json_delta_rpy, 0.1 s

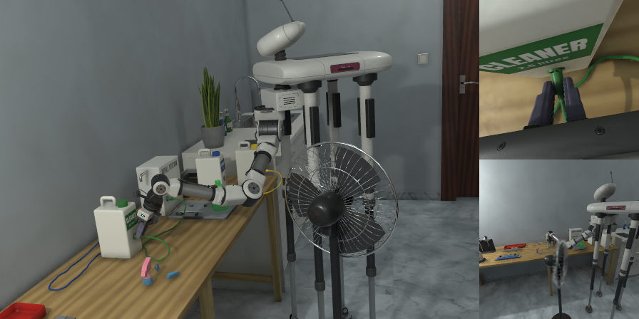R 877 210 86, 43 -22 -87, -55 -83 -7, 14. Base. Camera 946 1981 786, -26 -93 -25, -95 29 -9

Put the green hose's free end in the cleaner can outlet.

{"arm": {"position": {"x": -0.4, "y": -0.6, "z": -0.2}, "rotation": {"roll": 3.5, "pitch": -2.3, "yaw": -0.1}, "grip": 0.00}}
